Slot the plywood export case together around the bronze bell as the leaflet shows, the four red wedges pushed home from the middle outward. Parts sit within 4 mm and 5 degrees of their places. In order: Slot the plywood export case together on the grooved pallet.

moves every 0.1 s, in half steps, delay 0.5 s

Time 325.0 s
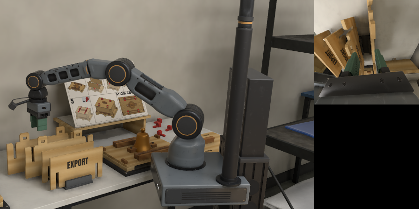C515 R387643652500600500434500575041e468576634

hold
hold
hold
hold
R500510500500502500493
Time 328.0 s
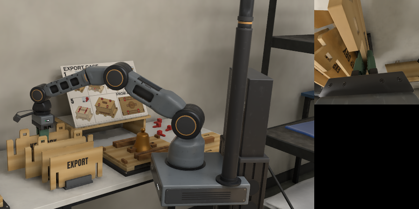C515 R388656658501600500438500578009e467580638

R597498563500500500500
R598498565
R598498565
R598496565
R597496563
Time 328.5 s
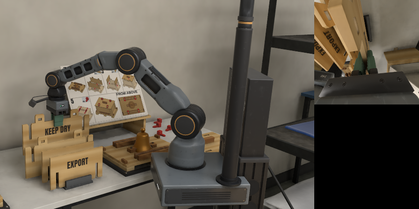C515 R404644668500600500438500578009e479565641

R597496563
R598498565
R598496565
R598496565
R597496563
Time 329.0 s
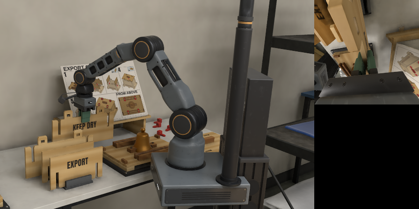C515 R429643685499600500438499578009e494554646

R595498564
R591498562500498498500
R582500556
R554512537
R526524518
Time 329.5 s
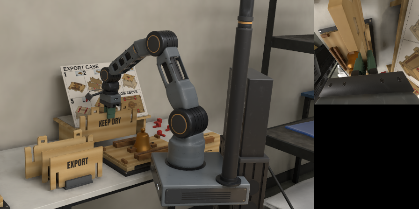C515 R455643701499600500438499578009e507549649

R507518507
hold
hold
hold
hold
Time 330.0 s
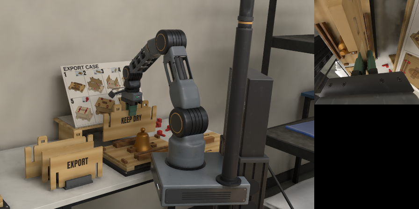C515 R477643715500600500437500578009e514548654

hold
R498502498500502500500
R498506498
R498512498
R500516500
R500518500
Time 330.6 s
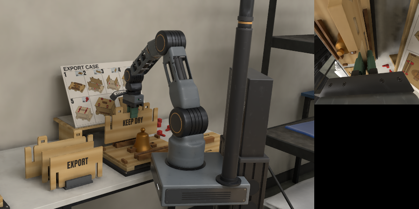C515 R478646716500600500437500578009e514549655

R500518500
R500518500
R500516500
R500510500
hold
